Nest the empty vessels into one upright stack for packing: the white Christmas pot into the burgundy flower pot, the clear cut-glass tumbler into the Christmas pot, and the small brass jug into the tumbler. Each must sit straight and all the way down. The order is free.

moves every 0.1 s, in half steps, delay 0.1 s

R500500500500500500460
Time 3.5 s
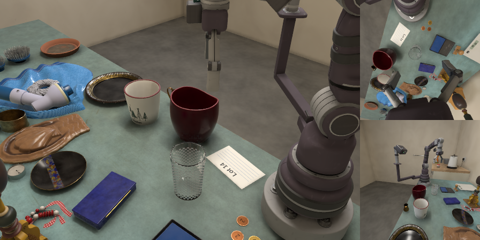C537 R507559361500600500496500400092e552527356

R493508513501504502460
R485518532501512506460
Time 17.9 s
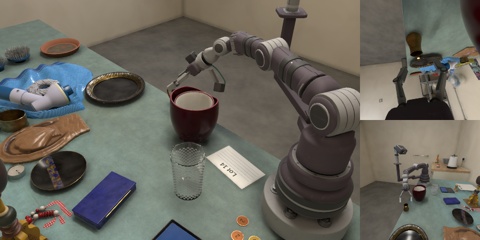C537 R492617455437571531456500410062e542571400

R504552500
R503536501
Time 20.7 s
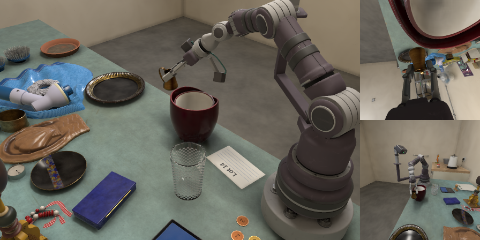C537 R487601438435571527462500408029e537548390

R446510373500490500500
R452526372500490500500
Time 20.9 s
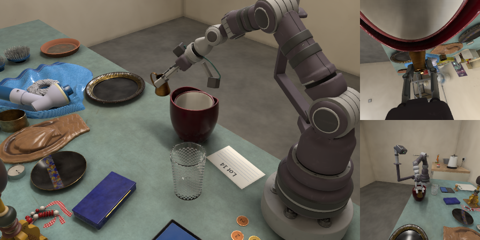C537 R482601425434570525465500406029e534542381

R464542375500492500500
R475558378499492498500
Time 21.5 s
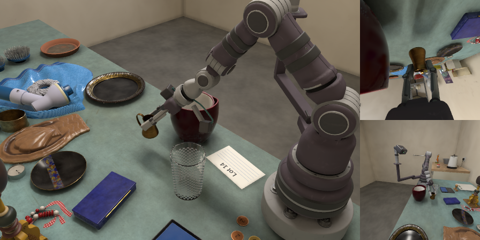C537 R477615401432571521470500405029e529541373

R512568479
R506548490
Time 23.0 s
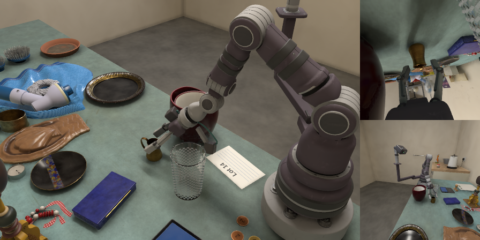C537 R479623397432571519473500404050e524547375

R499458516488522466500
R498460523485526461500
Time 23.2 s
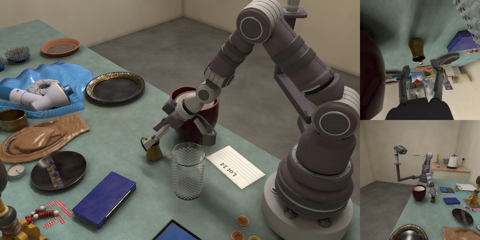C537 R479618398440578520468499405050e527542372

R497460530484528459500
R495462531482528460500
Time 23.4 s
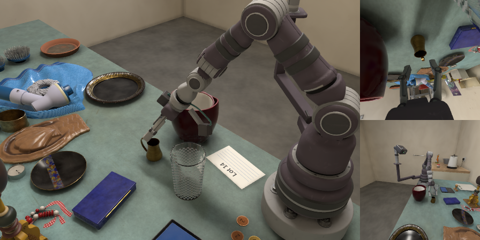C537 R479615400451585521461500408038e528540370

R494474519480528461500
R493490499479526462500
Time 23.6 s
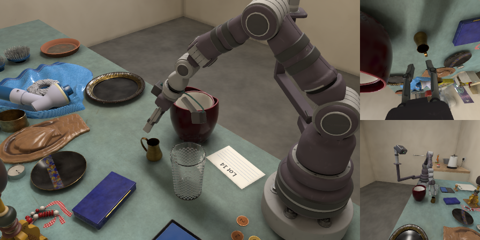C537 R478613402459589520455500411025e527541370

R492506479477526462500
R492518466477526462500
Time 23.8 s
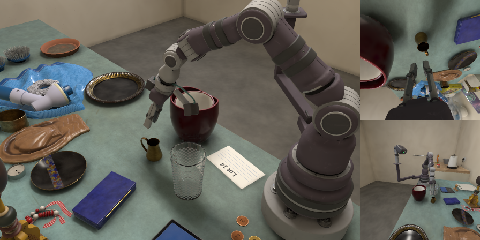C537 R477612402473595516447499415015e525544371

R493522463475526463500
R495520467474526466500
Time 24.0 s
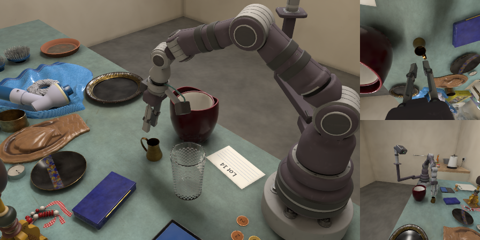C537 R477613399481597513443500418015e523545371

R496516475477522471500
R498510483482518478500
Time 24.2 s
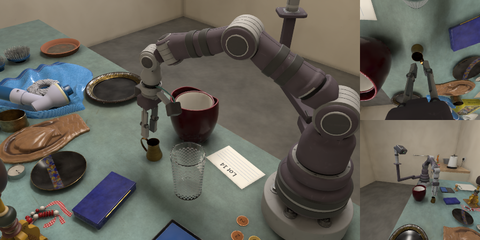C537 R476615397491599507437500422015e520550372

R500506491488510486500
hold
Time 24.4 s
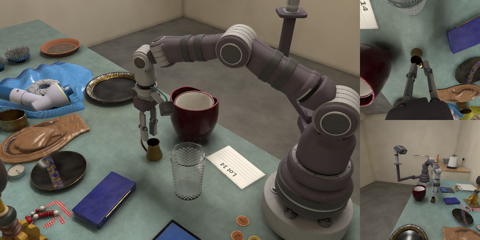C537 R476616395499600502433500426015e518556374

R499502498496502497500
hold
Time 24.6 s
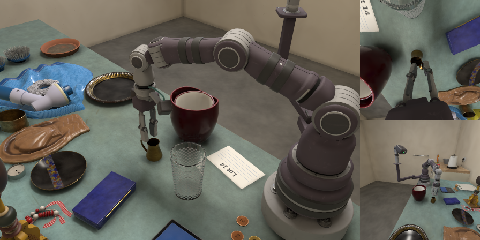C537 R476616395500600500432500426015e518557375

R500500500
hold
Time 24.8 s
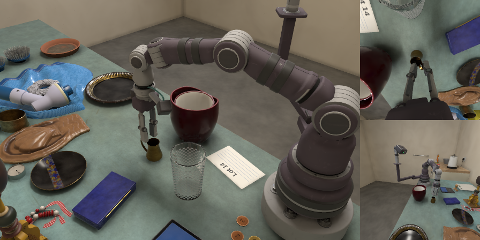C537 R476616395500600500432500426015e518557375

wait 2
R498504501500506500500
R498510501500514500500
R496516502500522500500
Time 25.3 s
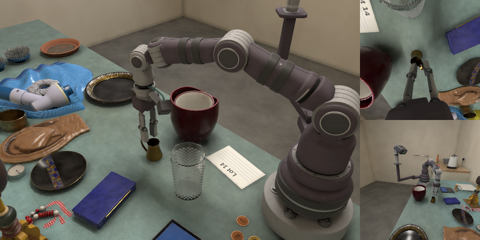C537 R476616395500600500431500427015e518557375

R496520502500528500500
R496524502500524500500
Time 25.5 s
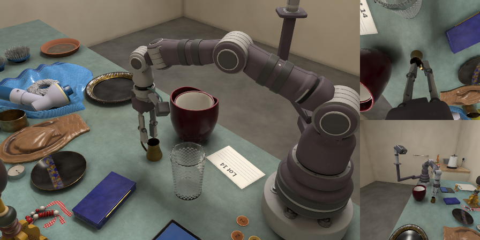C537 R476618395500600500427500432015e517558375

R498530501500520500500
R498534501
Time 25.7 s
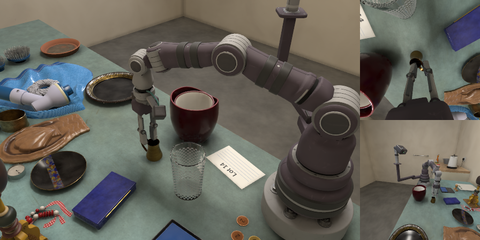C537 R476619395500600500423500436015e517559375

R500532500
R500524500
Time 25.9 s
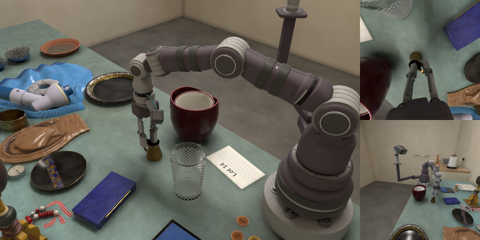C537 R475622395500600500420500439015e517560376

hold
hold
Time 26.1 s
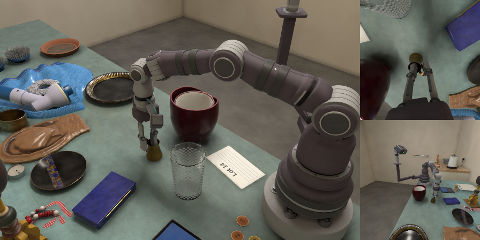C537 R475624395500600500420500440015e516562376

hold
R500500500500500500485
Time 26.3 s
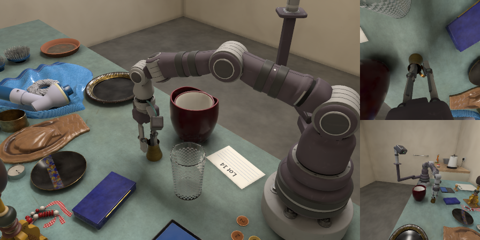C537 R475625395500600500420500440015e516562376

hold
R500502500
hold
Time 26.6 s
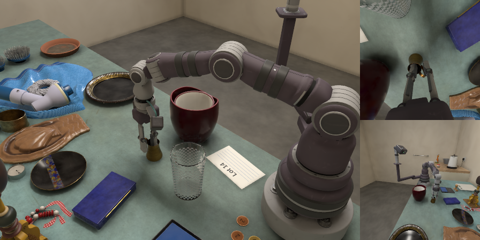C537 R475625395500600500420500440015e516562376

hold
hold
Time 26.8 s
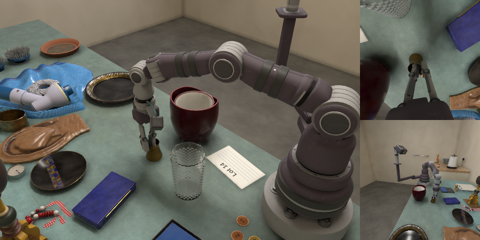C537 R475625396500600500420500440006e516562376

hold
hold
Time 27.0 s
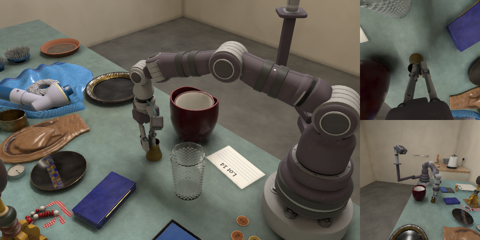C537 R476625396500600500420500440005e516562376

hold
hold
R501480497
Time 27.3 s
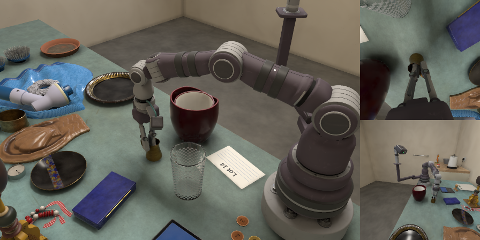C537 R476625396500600500420501440005e516562376

R504456494
R514424484500498500500
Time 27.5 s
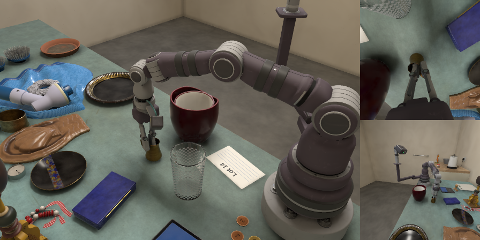C537 R476622395500600500420500440004e517560375

R526400471500496500500
R539388456500494500500
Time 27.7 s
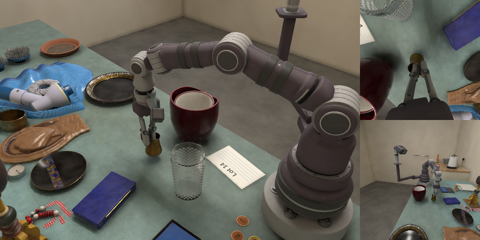C537 R477617394500600500420500440004e517558375

R548386445
R558394433499496498500
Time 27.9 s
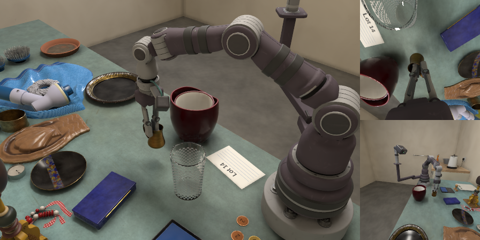C537 R480606390499600500421500438004e523546371

R564408426499496498500
R570436416499496498500
